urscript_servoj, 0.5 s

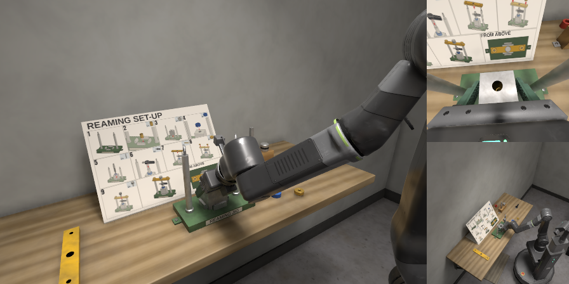R joints -76 16 112 -61 24 83, 284 451 64, 49 49 -72, 71 -71 0, 80. Torso joints 257. Base. Camera -289 275 435, 90 26 -35, 26 -96 -4
servoj([-1.3327, 0.2819, 1.9604, -1.0701, 0.4254, 1.4460])
rq_move(71)
set_torso([0.257])
set_base([0.000, 0.000, 0.0000])

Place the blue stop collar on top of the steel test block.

servoj([-1.4161, 0.0757, 1.9726, -0.7980, 0.5862, 1.1806])
rq_move(131)
set_base([0.000, 0.000, -0.0001])
